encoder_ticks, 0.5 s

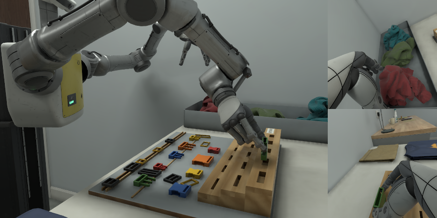R joints 111 48 -124 86 -105 86 7, 712 -342 117, 64 -27 -72, -41 -91 -2, 26, tips 13 18 134, 16 73 136, 7 48 67, -11 47 60. L joints 61 73 -22 124 75 -100 56, 592 326 293, 0 0 -100, -100 0 0, 104, tips 9 10 133, 25 -112 135, 6 -113 135, -11 -113 131. Torso joints 592. Base. Camera 490 -986 329, -3 98 -19, 100 3 0
3309,2592,637,3023,854,3025,2125,26,13,18,134,16,73,136,7,48,67,-11,47,60,2739,2878,1793,3456,2902,907,2683,104,9,10,133,25,-112,135,6,-113,135,-11,-113,131,592,0,0,2048

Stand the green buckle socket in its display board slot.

3301,2581,637,3009,858,3034,2136,13,12,27,133,18,63,134,7,48,68,-11,46,61,2739,2878,1794,3456,2902,907,2683,104,9,10,133,25,-112,135,6,-113,135,-11,-113,131,592,0,0,2048
